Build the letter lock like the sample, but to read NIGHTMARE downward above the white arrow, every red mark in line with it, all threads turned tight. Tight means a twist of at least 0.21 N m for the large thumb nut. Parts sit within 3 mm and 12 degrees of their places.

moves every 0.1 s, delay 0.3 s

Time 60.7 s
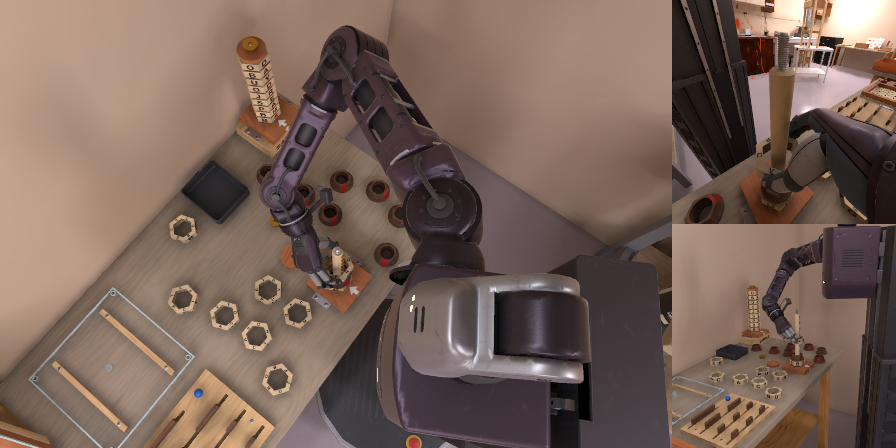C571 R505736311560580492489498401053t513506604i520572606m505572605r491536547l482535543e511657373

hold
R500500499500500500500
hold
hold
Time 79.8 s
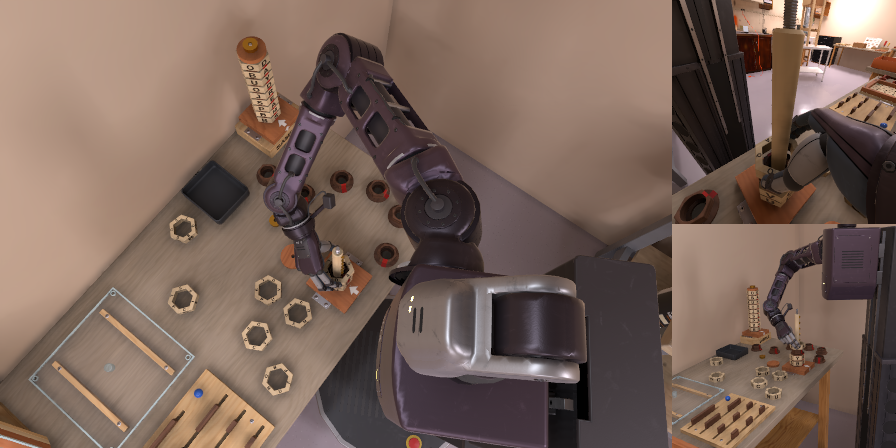C571 R505738311558581491487499401053t513506605i520572606m505572606r491535547l482535543e510657373

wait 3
R501500500500501500500
R501502500500502501500
R501506500
R501509499501501500500
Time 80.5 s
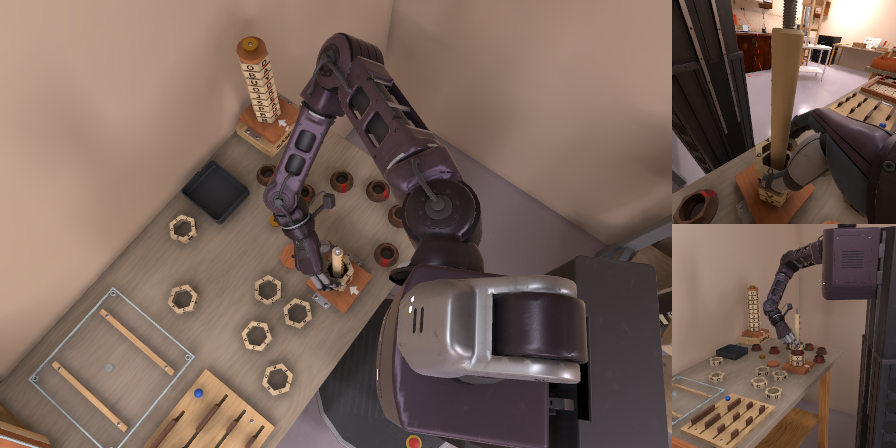C571 R505737311558581491487499401053t513506605i520572606m505572606r491535547l482535543e511657373

R501507499
hold
hold
hold
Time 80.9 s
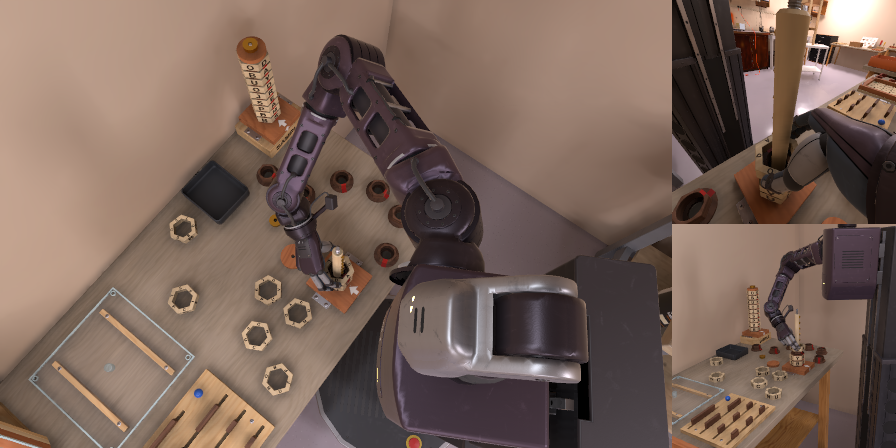C571 R505740311557582491485499401053t513506605i520572606m505572606r491535547l482535543e511658373

hold
R499506499500499500500
R499511498500498500500t500512499i500494500m499493499r500501500
R499510498t500504500i500498500m500498500
Rt500499500i500501500m500501500r500499500
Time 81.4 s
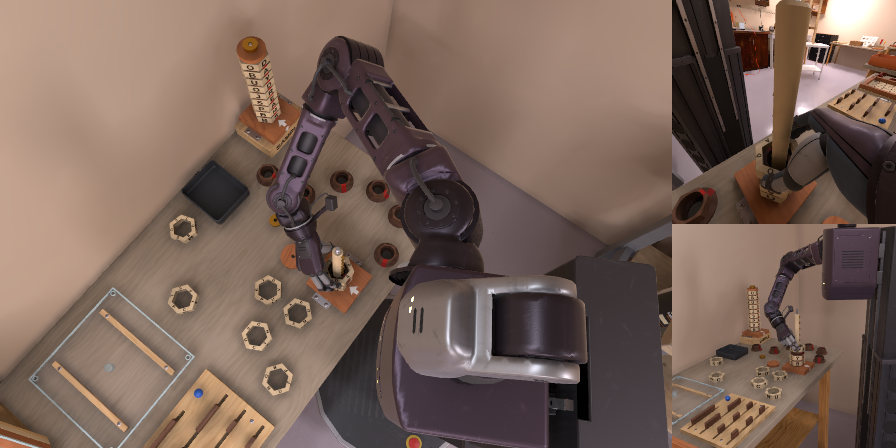C571 R505740311557582491485499401053t513506605i520572606m505572605r491535547l482535543e510659372

Rt500497500i500504500m500503500r500499500
R501500499t500496500i500505500m500505500
Rt500494500i500506500m500507500r500500502l500498502
Rt500496500i500503500m500505500r500499505l500499502
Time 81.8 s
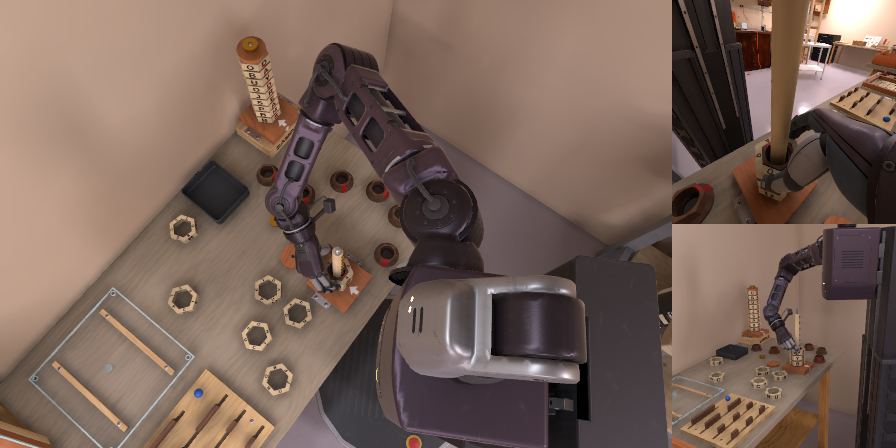C571 R505743311557581492487499401056t513505605i520573606m505573606r491535548l482535543e509660371

Rl500499505
R498498499l501499504
R488490502r500500502l500500502
R478482508501500500500i500501500r500500502l500500501
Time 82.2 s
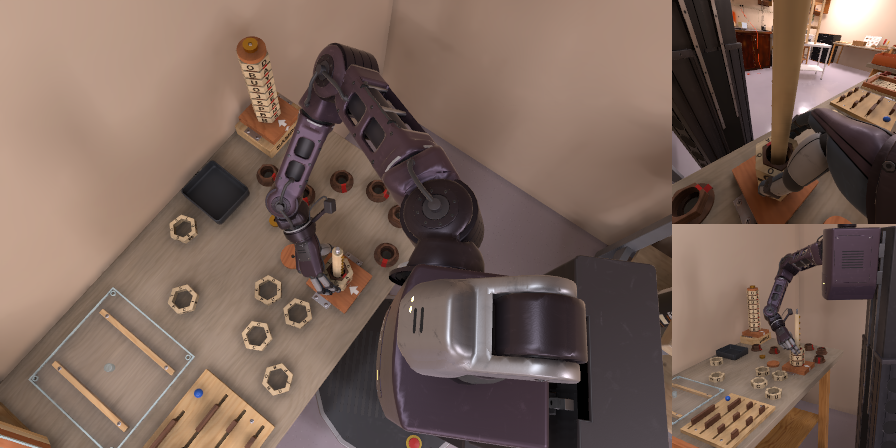C571 R505743311557582492487499401068t513499605i520579606m505580606r492534551l482534545e509661371

R477480523501502500500l500500501
R485483539t500505500i500496500m500496500r500500502l501499502
R500491549500502500500i500496500
R513497551500501500500m500496500
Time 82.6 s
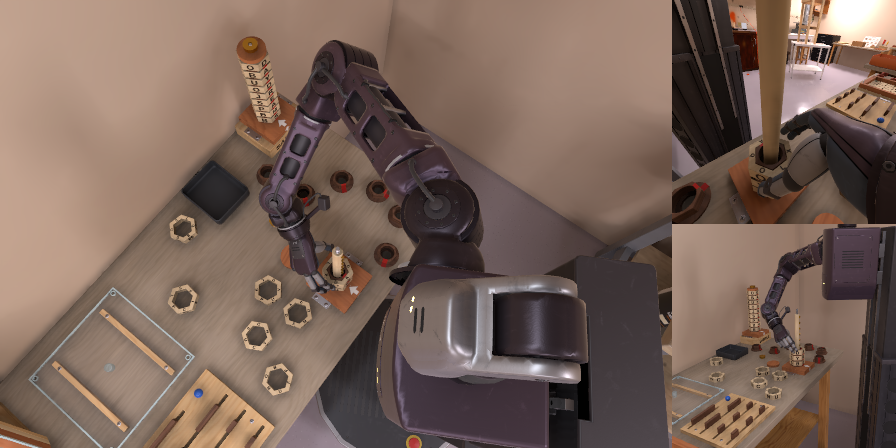C571 R499739313557582492487500401068t513499605i520579606m505580606r492534554l482533548e509657372

R524504549t500504500i500497500m500495500
R529509546501499500500t500501500i500501500m500499500e525494507
R533513542501498500500t500506500i500498500m500498499r500500499
R535515540500497500500t500502500i500497500m500498500r500500501
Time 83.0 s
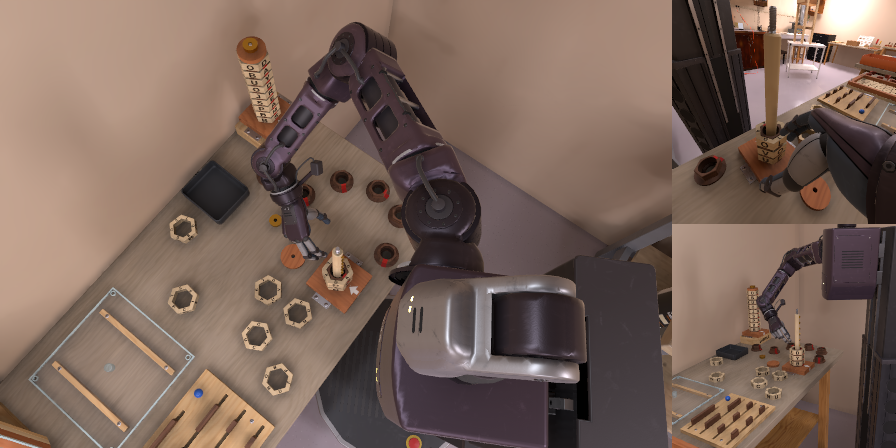C571 R499736329557582490484499401060t513503605i520576606m505576606r492534555l482532550e517654376

R537517538500497500500t500504500i500498500m500497500r500500499
R537518538501496500500t500499500i500498500m500499500r500500501
R535519535501496500500i500499500
R531519532
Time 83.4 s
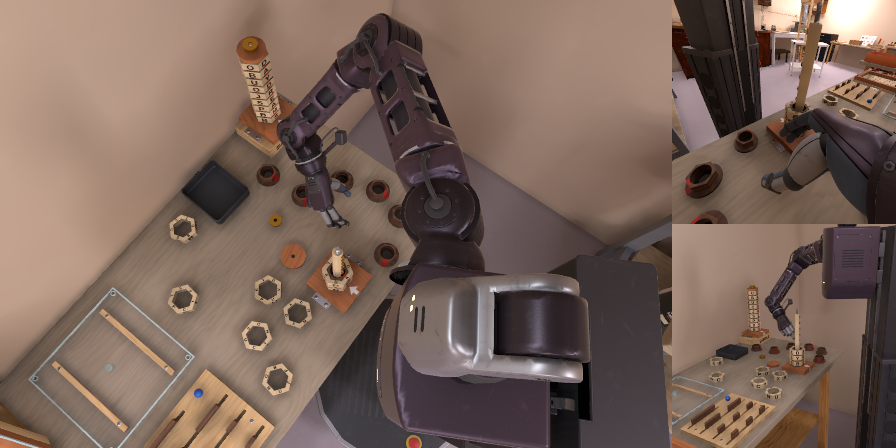C571 R513741349557582491486499401053t513508605i520573606m505573605r492534555l482532550e528653378

R523521524500498500500
R516521516
R508514506501498500500
R503505501501499500500
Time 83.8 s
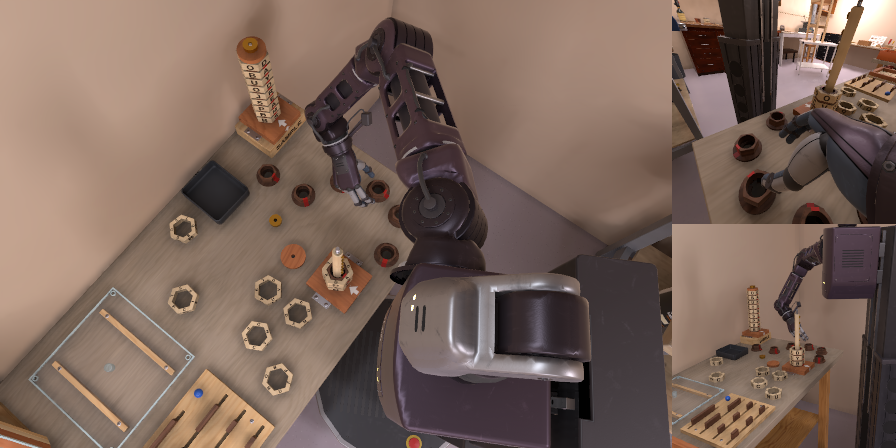C571 R527749363557582494490499401053t513507605i520572606m505572605r492534556l482532550e529657378

R500500499
hold
hold
R499509499
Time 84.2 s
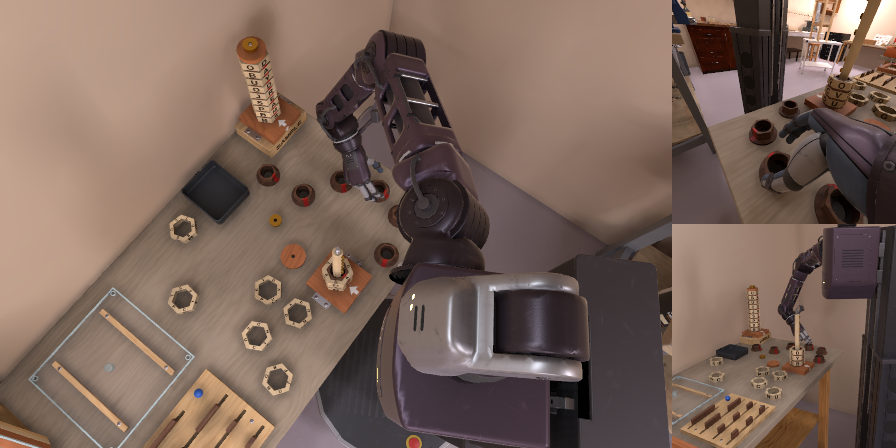C571 R530754365557582495492500400053t513507605i520572606m505572605r492534556l482532550e528660377

R499518499t500505500i500496500m500495500
R499521499
R499515499i500496500r500500499
R499507499t500503500i500499500
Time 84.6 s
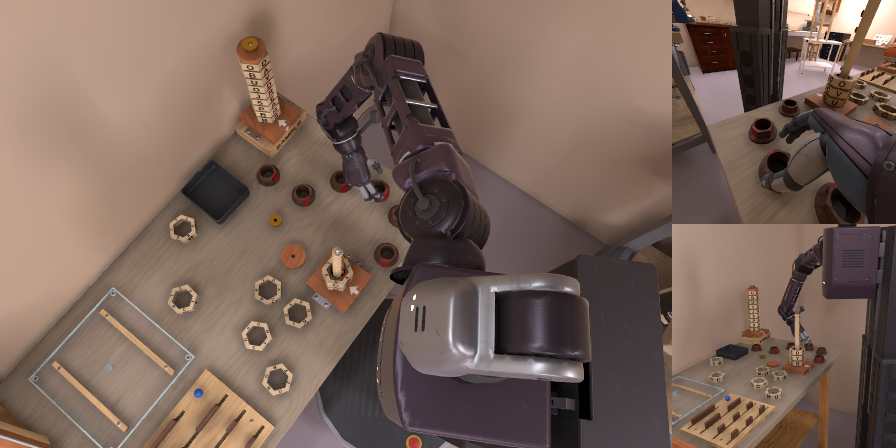C571 R529757365557582495492500400051t513508605i520571606m505571605r492534556l482532550e526663376

Rt500508499i500496499m500496499r500500498l500501499
R500500499t500502500i500498500m500498500r500501500l500501500
Rt500507499i500495499m500495499r500500499l500500499
Rt501513498i499493499m500493499r500500497l500500498
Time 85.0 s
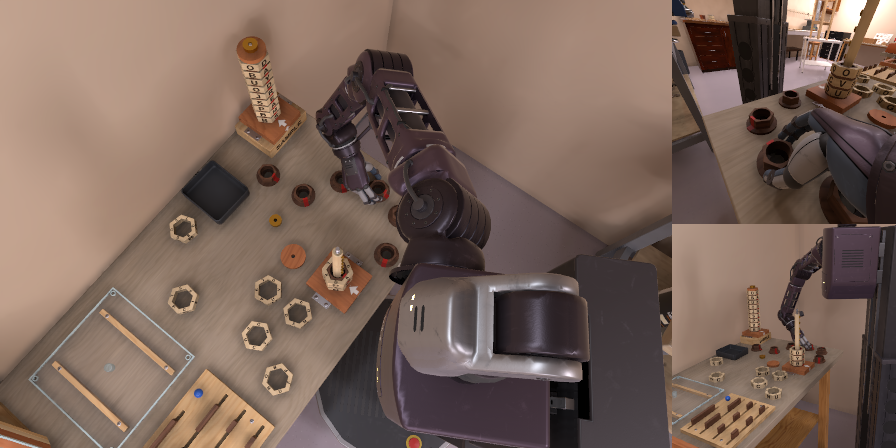C571 R529761366557582495492500400040t513514604i520567605m505566605r492534555l482533550e524667374

R500497499t501517496i499491499m500491498
R499483498l501500498
R495468495500501500500t501517496i500491499m500491498r500500498l501501498
R486459486500504500500r500500498
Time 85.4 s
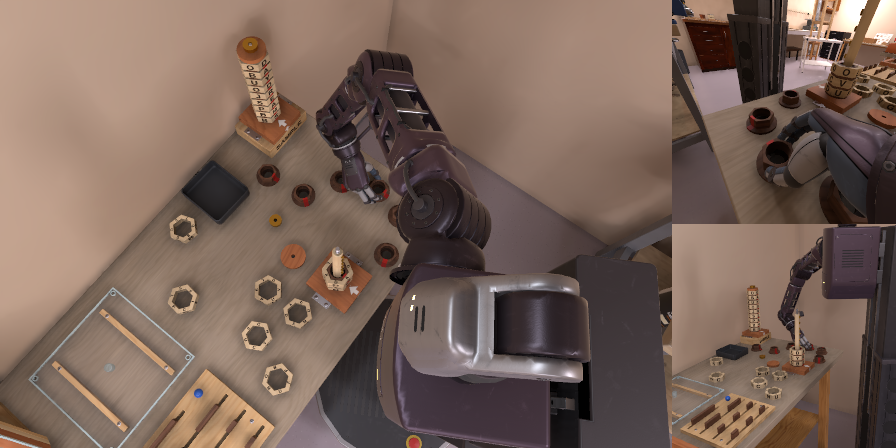C571 R529761365557582495492500400036t513516604i519564605m505564605r492534552l482533548e524667374

R476459476500506500500r500500498l500500498
R469462469500508499500r500500498l500500498
R466465466500508499500
R466466466499508499500
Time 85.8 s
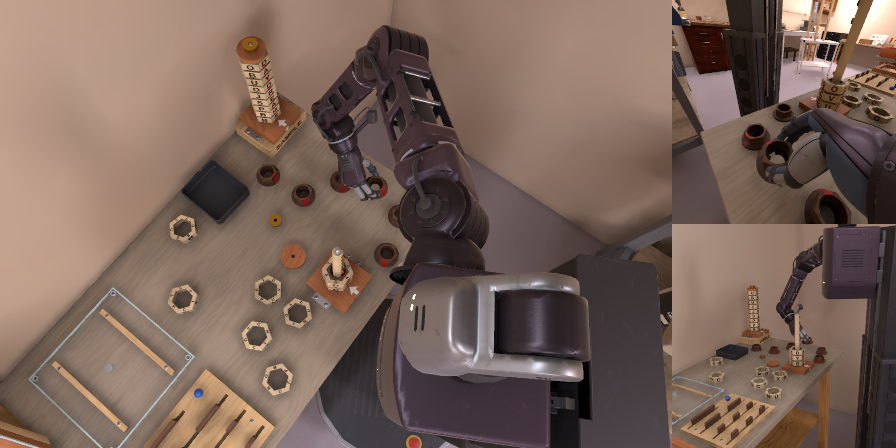C571 R526749362557582494489500401035t513516604i520564605m506564605r492534551l483534546e529658377

R467465466499508500500r500501499l500501499e501487502
R469463467500507500500
R471461467500506500500
R474459469500505500500r500501499
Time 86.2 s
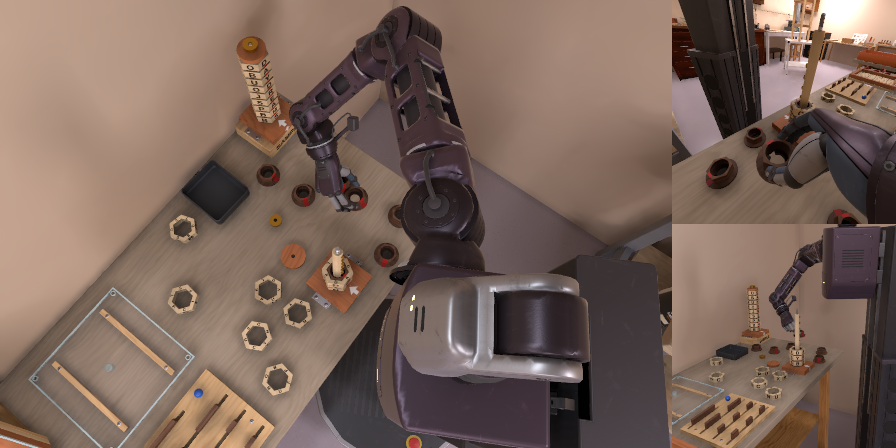C571 R511734348556582487477500403035t513516604i520564605m506564605r492534549l482534544e532650379

R476456469499504500500
R482453470
R487451470499500500500
R495451469500497500500
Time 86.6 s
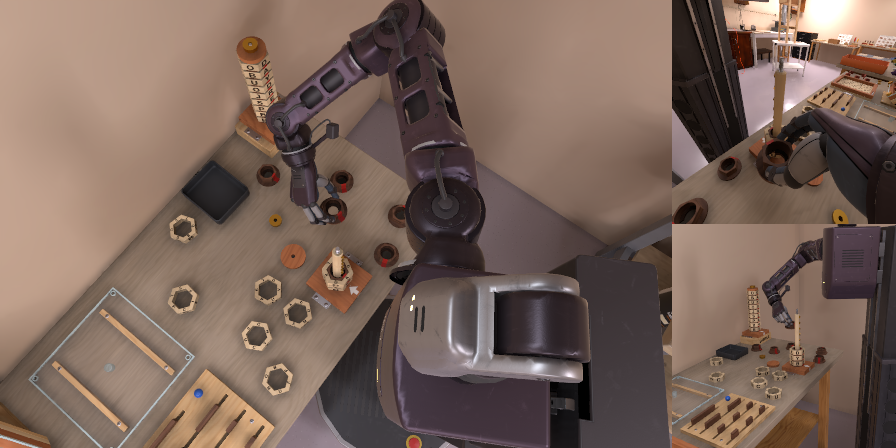C571 R500718336555582484471500404035t513516604i520564605m506564605r492535548l482535543e533646380

R503453467500494499500
R511458465500491499500
R517467464499490499500
R518485469499491500500
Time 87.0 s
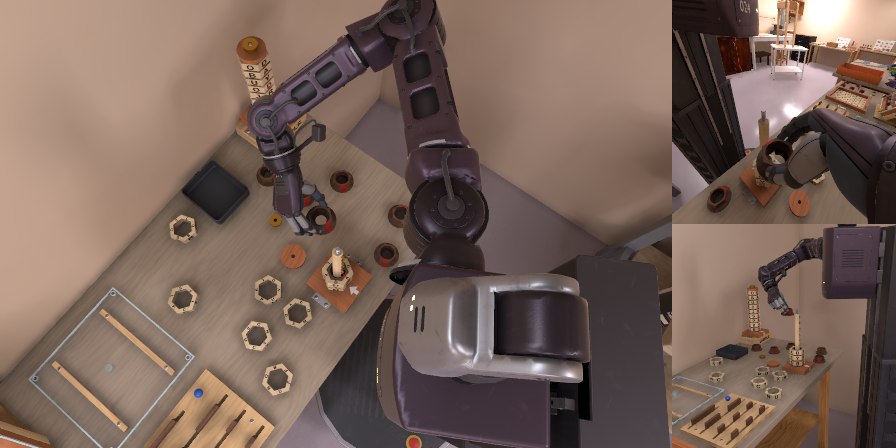C571 R497699324555582486474500403035t513516604i520564605m506564605r492535547l482535543e533643380

R515500477499494500500
R509505487
R504503494500499499500
hold
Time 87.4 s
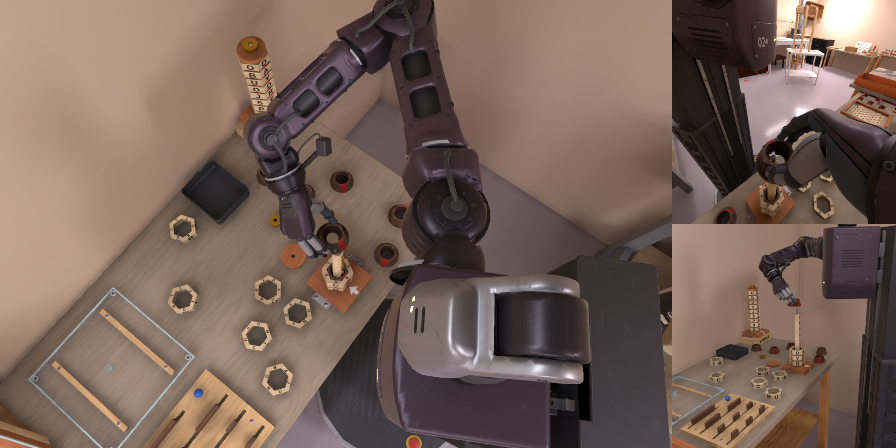C571 R504691313556582492486500401035t513516604i520564605m506564605r492535547l482535543e530642380

hold
hold
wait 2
R499501499
hold
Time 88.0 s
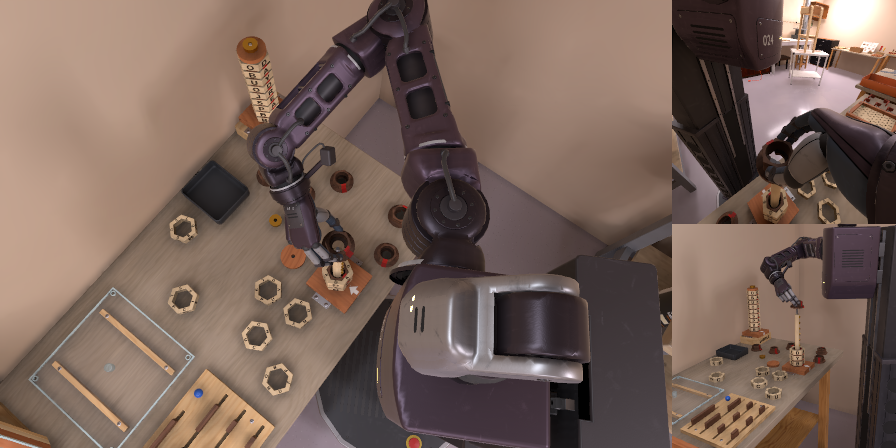C571 R505692311557582492487500401035t513516604i520564605m506564605r492535547l482535543e529642379

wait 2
R500507498
R500514498
R500517498
R500514498
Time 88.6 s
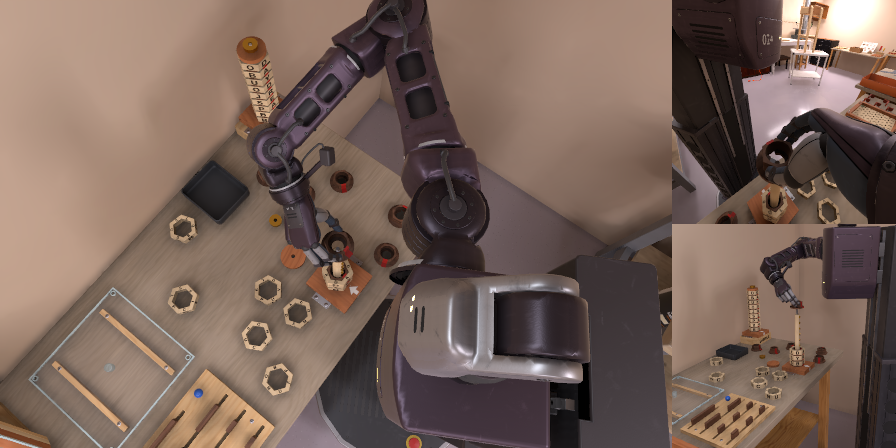C571 R505692311557582492487500401035t513516604i520564605m506564605r492535547l482535543e529642379

R500513498e495501499
R501512498e495499499
R500508499e498498500
Re501501500
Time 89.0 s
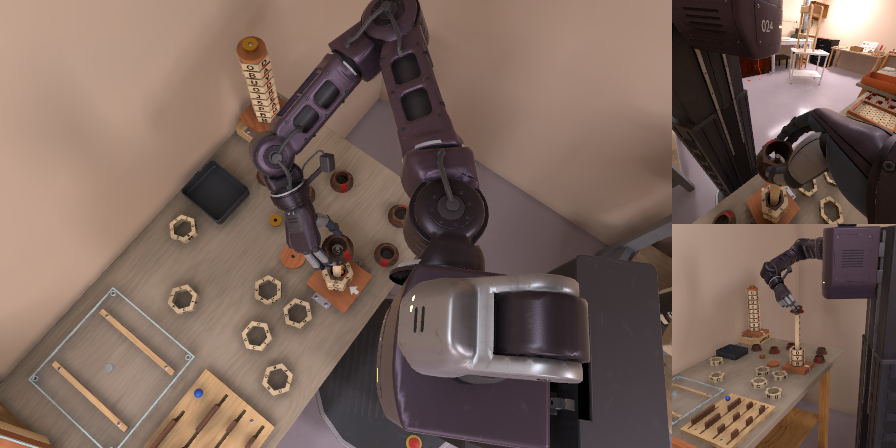C571 R504698311557582492487500401035t513516604i520564605m506564605r492535547l482535543e527644379

R500500499
hold
Rt502517497m499490498r499501499
hold
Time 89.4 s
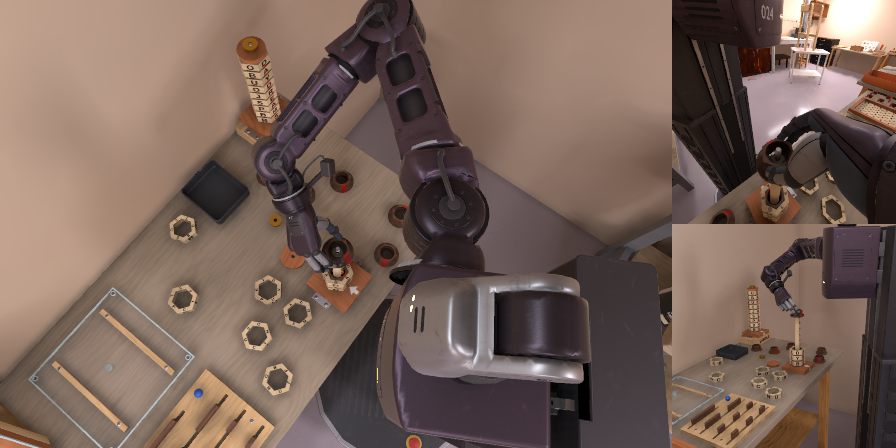C571 R505701311557582492487500401035t513516604i520564605m506564605r492535547l482535543e526644379

R500503499
R500518499
R500535499
R500547499
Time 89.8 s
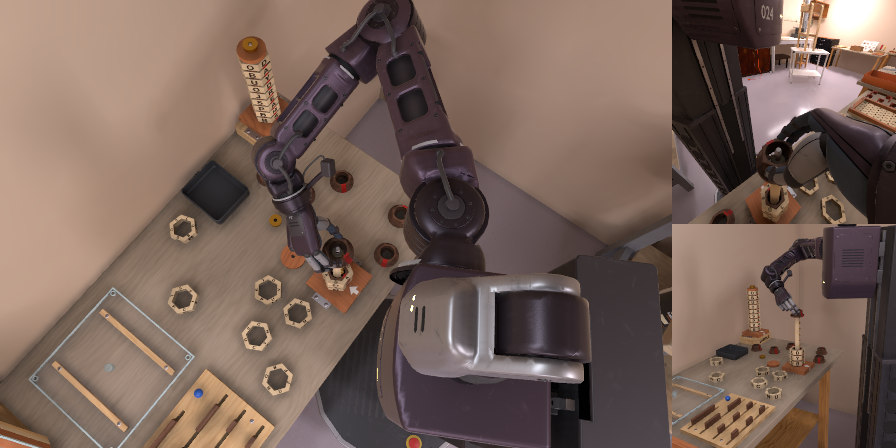C571 R505701311557582492487500401035t514516605i520564605m505563605r491536547l482535543e526644379

R500550499
R500549499
R500544499
R500536499
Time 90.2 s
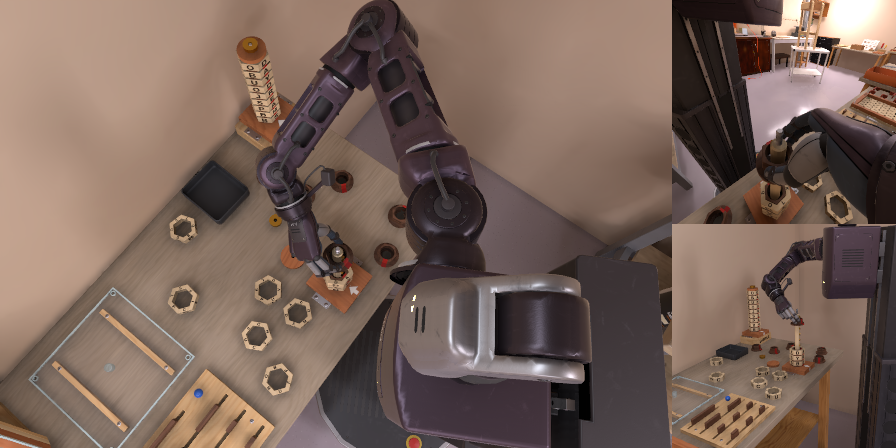C571 R505715311558581492487500401035t514516605i520564605m505563605r491536547l482535543e520649377

R500529499e489512494
R500522499e491509495
R500517499e493507496
R500509499
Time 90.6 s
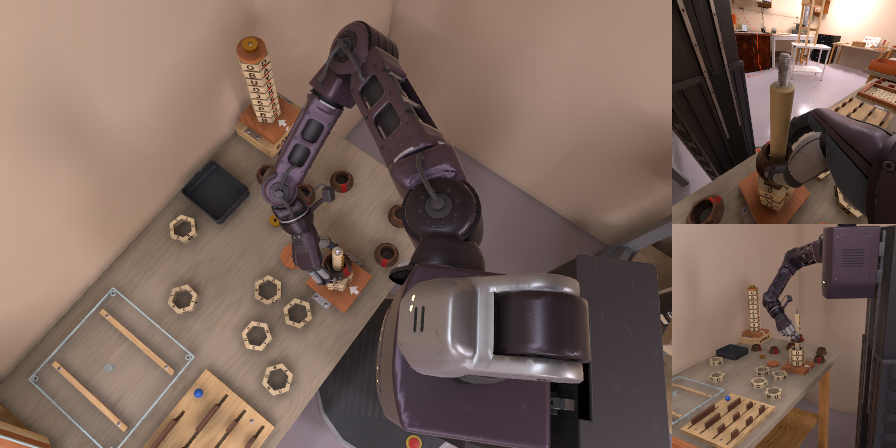C571 R505731311558581492487500401035t514516605i520564605m505563605r491536547l482535543e514656374

hold
R501500499
Rt500518496
hold
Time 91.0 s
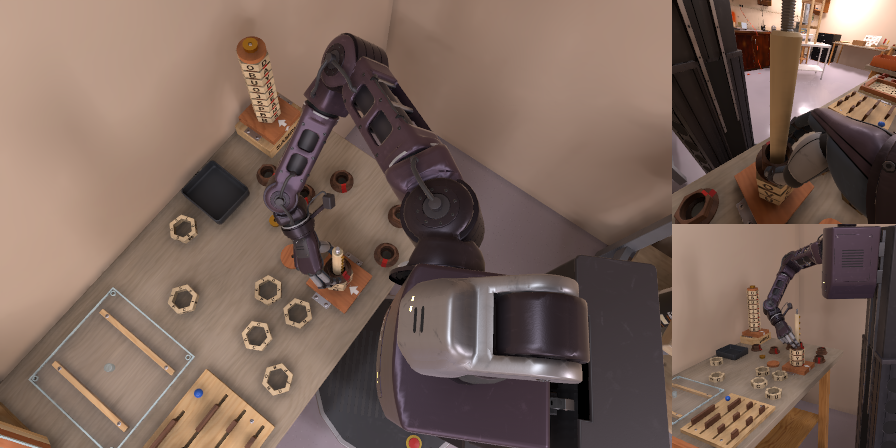C571 R504737311557582492487500401035t514516605i520564605m505563605r491536547l482535543e512658373

hold
Rt500513497i499494499m500493498
Rt500505500i500498500m500498500
R500500500t500499500i500501500m500501500
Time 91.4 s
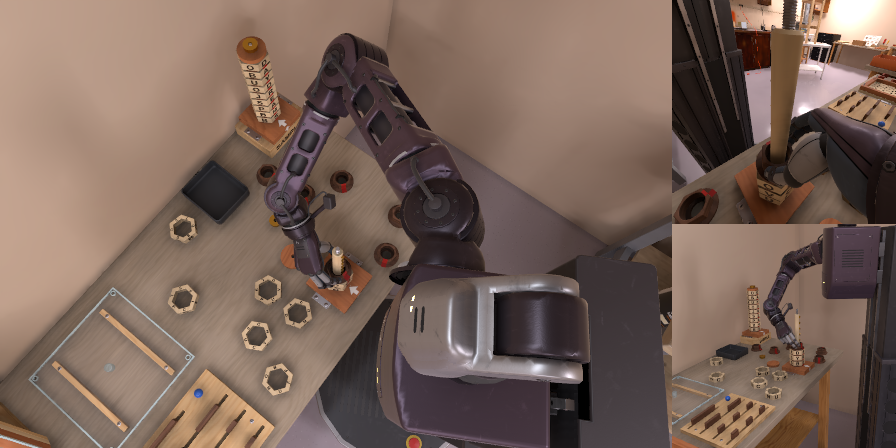C571 R505737311557582492487500401035t513516605i520564605m505563605r491536547l482535543e512658373

Rt500497500i500503500m500503500
Rt500495500i500505500m500505500
Rt500493500i500506500m500507500r500499504l500500501
R500500499t500496500i500503500m500504500r500499503l500498505
Rr500498505
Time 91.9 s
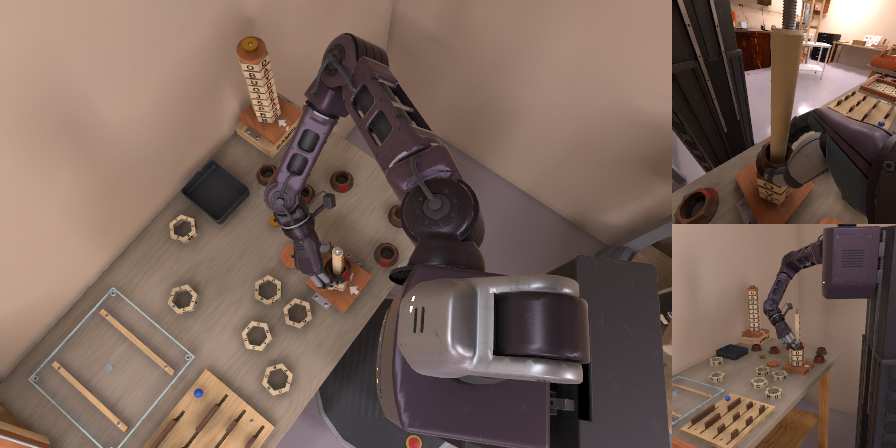C571 R505737311557582492487500401042t513512605i520567605m505567605r491536547l482535543e512658373

R498499499t499500500r500500503l500500502
R488491500r500501503l501500501
R476485499r500500502l501500501
R466491490500503500500r500500502
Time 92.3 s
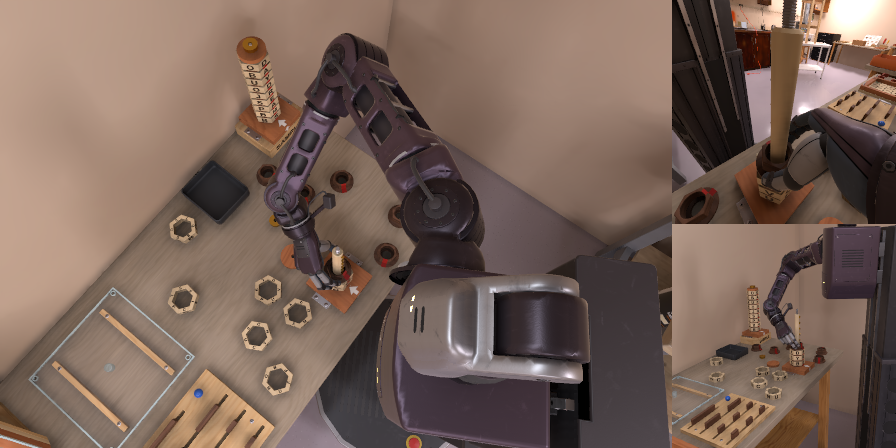C571 R504737311557582492487500401049t513508605i520570605m505571605r491534552l482533548e512658373

R464505478500506500500t500494500i500507500m500506500l500500501
R468520469500508500500t500492500i500509500m500508500r500500501l500500502
R475529466500509500500i500507500r500499501
R481534467500510501500
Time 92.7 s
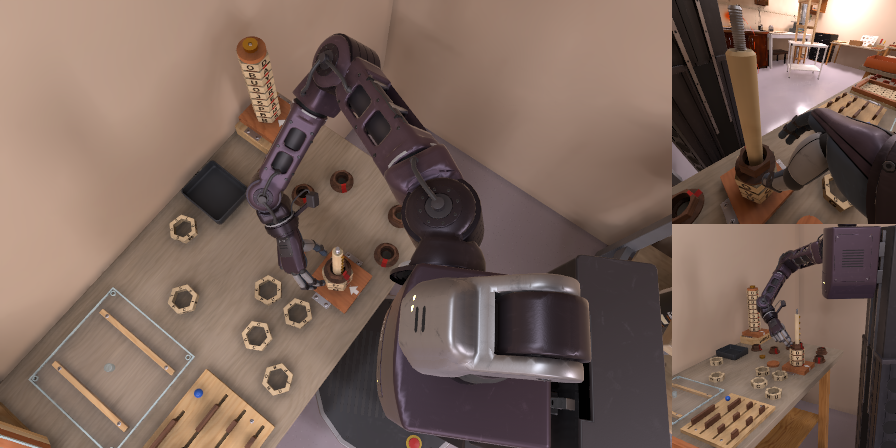C571 R493735308557582490483500401052t512507605i520572605m505572605r491535554l482533549e506658370

R485535470500509501500
R491533479500506501500
R495528487500504501500
R498517494
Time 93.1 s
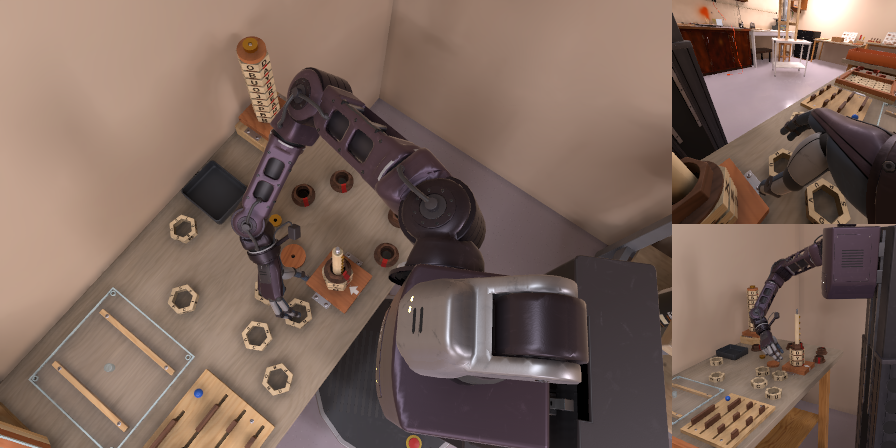C571 R484747295556581484472500404065t512501605i520579605m505578605r491534555l482533550e497668361

R500507498
hold
hold
hold
